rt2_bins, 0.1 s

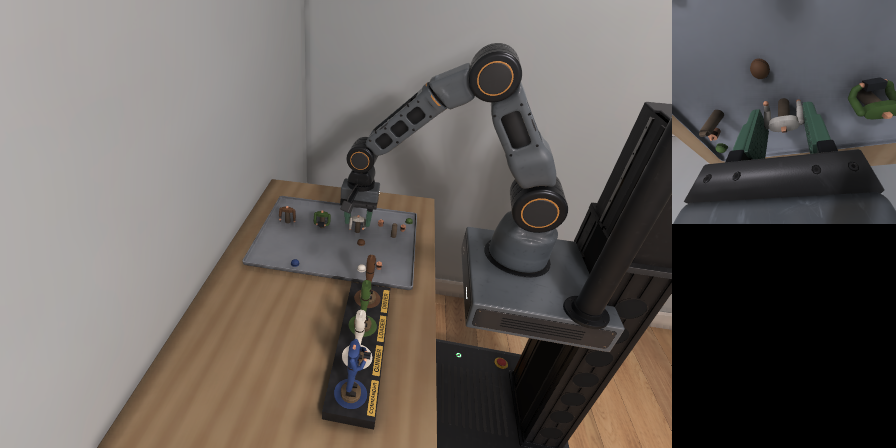R 474 -31 49, 0 1 -100, 100 1 0, 45. Base. Camera 361 884 683, 15 -80 -58, -98 -21 3

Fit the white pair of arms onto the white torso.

0 128 128 135 128 128 128 158 128 128 128
